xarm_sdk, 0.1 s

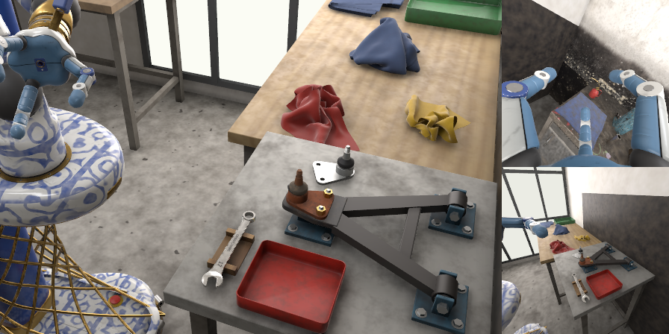R 357 -259 449, 45 -89 -7, -89 -45 0, 87, tips 0 -57 147, 42 24 147, -42 24 147. Base. Camera 809 -705 801, -26 74 -62, 94 33 0
arm.set_servo_cartesian([356.6, -259.2, 449.5, -179.7, -86.0, -63.3])
arm.set_gripper_position(518)
arm.move_thumb(0.0, -56.6, 146.8)
arm.move_index(42.1, 24.3, 146.8)
arm.move_middle(-42.1, 24.4, 146.8)
base.move(0.0, 0.0, 0.0)

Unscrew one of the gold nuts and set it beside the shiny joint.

arm.set_servo_cartesian([358.2, -258.0, 449.2, -181.0, -86.0, -62.0])
arm.set_gripper_position(409)
arm.move_thumb(0.0, -48.6, 146.8)
arm.move_index(32.1, 18.3, 146.8)
arm.move_middle(-32.1, 18.3, 146.8)
base.move(31.0, 27.5, -0.3)
